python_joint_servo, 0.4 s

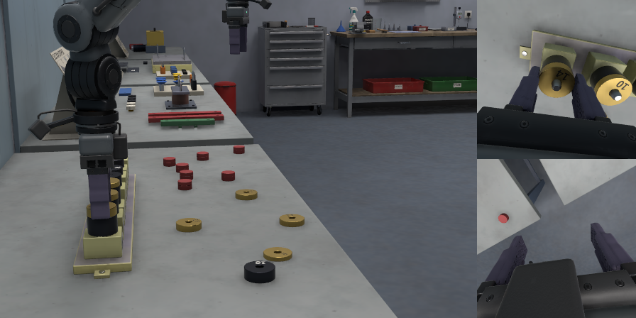R joints -24 117 -13 109 -46 12 117, 348 -535 272, 0 0 -100, 0 -100 0, 94. L joints 64 74 -103 90 -52 -7 -56, 361 509 95, 0 0 -100, 33 -94 0, 47. Torso joints 627. Base. Camera -71 1508 415, 20 -95 -22, -98 -20 -1
right.servo_j([-0.416, 2.047, -0.225, 1.911, -0.800, 0.205, 2.043])
right.gripper.move(0.094)
left.servo_j([1.117, 1.294, -1.802, 1.570, -0.901, -0.117, -0.980])
left.gripper.move(0.047)
torso.move(0.627)
base.move(0.000, 0.000, 0.000)

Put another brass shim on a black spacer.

left.gripper.move(0.062)
